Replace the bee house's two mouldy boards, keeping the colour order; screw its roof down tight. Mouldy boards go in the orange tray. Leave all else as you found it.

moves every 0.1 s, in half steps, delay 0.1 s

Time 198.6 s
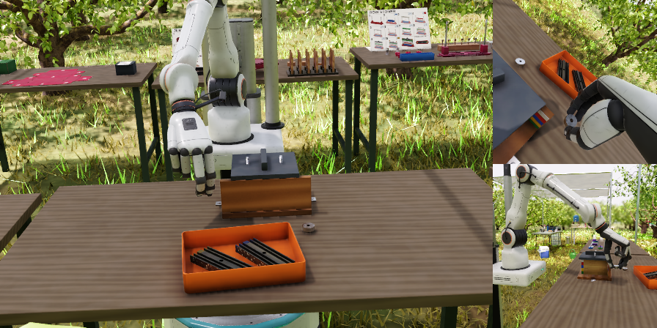C520 R468644601500600499525499403021t521545676i534589679m509586678r486559580l469559572e473530721

R566442571
R570452574
R572464576
R570478572
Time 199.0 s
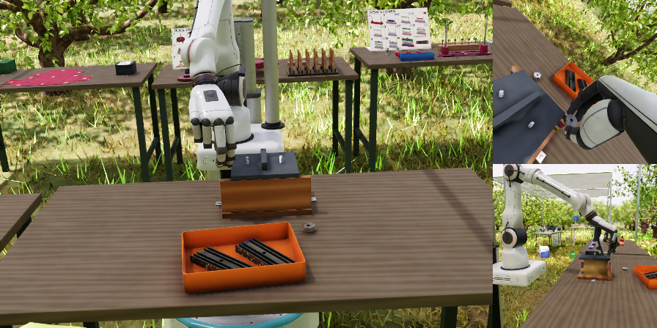C520 R482631616500600499524499403021t521545676i534589679m509586678r486560579l469559572e478526742

R556494559
R539508542
R520514522
R509512508
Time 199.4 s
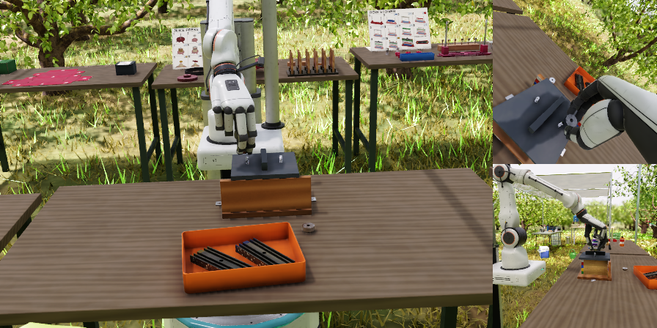C520 R494630629499600499524499403021t521545676i534589679m509586678r486560579l469559572e478527756

hold
hold
hold
hold
